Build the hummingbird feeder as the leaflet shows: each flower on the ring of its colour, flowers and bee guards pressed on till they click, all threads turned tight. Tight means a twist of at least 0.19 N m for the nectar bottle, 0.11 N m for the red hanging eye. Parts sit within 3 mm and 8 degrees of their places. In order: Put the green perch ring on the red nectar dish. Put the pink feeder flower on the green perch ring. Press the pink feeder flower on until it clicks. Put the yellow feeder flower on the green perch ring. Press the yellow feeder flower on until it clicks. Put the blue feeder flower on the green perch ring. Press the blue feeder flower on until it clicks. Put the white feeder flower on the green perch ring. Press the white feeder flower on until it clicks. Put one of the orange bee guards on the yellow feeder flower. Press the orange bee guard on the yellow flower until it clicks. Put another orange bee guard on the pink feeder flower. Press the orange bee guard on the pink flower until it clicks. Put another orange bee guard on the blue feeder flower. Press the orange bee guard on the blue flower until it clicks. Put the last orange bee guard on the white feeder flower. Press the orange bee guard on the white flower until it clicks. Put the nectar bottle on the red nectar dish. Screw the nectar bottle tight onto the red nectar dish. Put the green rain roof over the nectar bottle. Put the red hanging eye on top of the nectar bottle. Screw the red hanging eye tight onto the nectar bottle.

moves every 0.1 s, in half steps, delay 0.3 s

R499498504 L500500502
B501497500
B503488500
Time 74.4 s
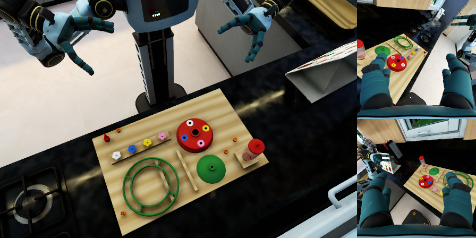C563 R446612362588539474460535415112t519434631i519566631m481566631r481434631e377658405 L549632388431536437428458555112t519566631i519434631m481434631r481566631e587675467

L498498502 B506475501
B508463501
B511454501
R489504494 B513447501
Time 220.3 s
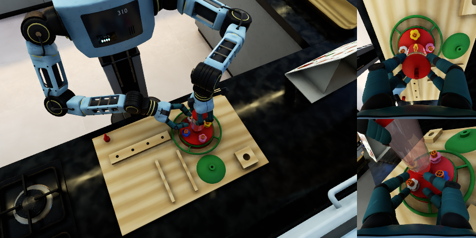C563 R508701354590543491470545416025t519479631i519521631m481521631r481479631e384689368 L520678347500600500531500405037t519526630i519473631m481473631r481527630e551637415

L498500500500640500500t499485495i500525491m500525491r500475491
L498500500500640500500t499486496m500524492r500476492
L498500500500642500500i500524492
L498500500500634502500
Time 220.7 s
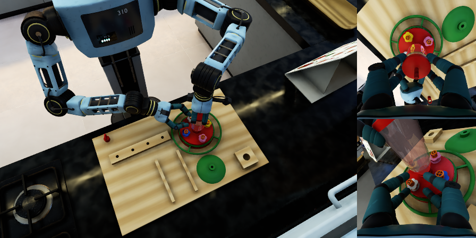C563 R508701354590543491470545416025t519479631i519521631m481521631r481479631e384689368 L520678347500600500484500401037t519526630i519473631m481473631r481527630e552637415

L498500500500596502500
L498500500500554500500
hold
hold
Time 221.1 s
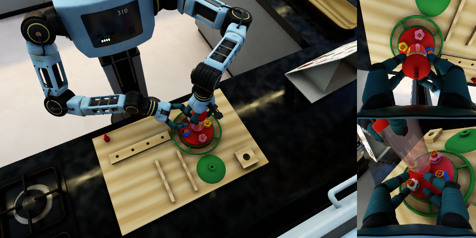C563 R508701354590543491470545416025t519479631i519521631m481521631r481479631e384689368 L520678347500600500413500450038t519527630i519473631m481473631r481527630e552636415

Rm500519503
hold
Lt500493498i500513497m500513497r500487497
Lt500501500i500501500m500501500r500501500
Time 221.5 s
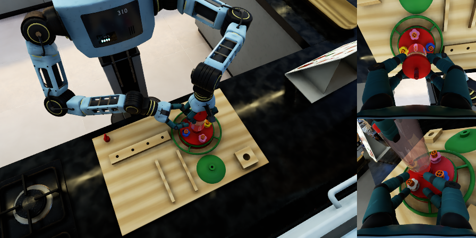C563 R508701354590543491470545416025t519479631i519521631m481521631r481479631e384689368 L520678347500600500404500471039t519527630i519473631m481472631r481528631e552636415

Lt500502500i500498500m500498500r500502500
Lt500504500i500496500m500496500r500504500
Lt499507500i500493500m500493500r500507500
Lt499508501i500492500m500492500r500507500
Lt499505501i500495500m500495500r500505500
hold
L500484500
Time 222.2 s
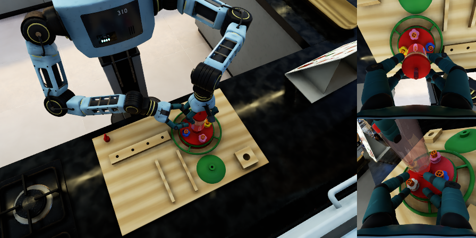C563 R508701354590543491470545416025t519479631i519521631m481521631r481479631e384689368 L520678347500600500404500472050t519533630i519467631m481467631r481533631e552636415

L500456500
Rm500520502 L500446500
L498458502
hold
